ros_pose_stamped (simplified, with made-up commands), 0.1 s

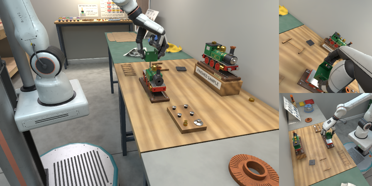R 510 -92 1006, 0 -1 -100, 97 -24 0, 52, tips 21 29 176, 34 102 178, 9 103 178, -14 61 79, -31 59 72. Base. Camera 89 -829 1260, 39 79 -48, 90 -44 1
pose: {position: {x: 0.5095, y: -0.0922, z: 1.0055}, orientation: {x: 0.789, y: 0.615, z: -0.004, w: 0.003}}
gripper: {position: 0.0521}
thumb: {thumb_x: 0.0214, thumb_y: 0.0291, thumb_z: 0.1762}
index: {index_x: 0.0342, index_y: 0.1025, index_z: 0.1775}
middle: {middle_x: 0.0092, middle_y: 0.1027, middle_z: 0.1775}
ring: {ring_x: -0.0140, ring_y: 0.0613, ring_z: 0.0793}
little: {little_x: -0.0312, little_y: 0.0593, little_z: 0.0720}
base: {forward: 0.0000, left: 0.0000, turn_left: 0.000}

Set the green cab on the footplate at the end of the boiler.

pose: {position: {x: 0.5098, y: -0.0920, z: 0.9922}, orientation: {x: 0.789, y: 0.614, z: -0.004, w: 0.003}}
gripper: {position: 0.0375}
thumb: {thumb_x: 0.0235, thumb_y: 0.0562, thumb_z: 0.1701}
index: {index_x: 0.0328, index_y: 0.0889, index_z: 0.1746}
middle: {middle_x: 0.0081, middle_y: 0.0900, middle_z: 0.1742}
ring: {ring_x: -0.0141, ring_y: 0.0617, ring_z: 0.0790}
little: {little_x: -0.0307, little_y: 0.0593, little_z: 0.0721}
base: {forward: 0.0001, left: 0.0001, turn_left: 0.000}
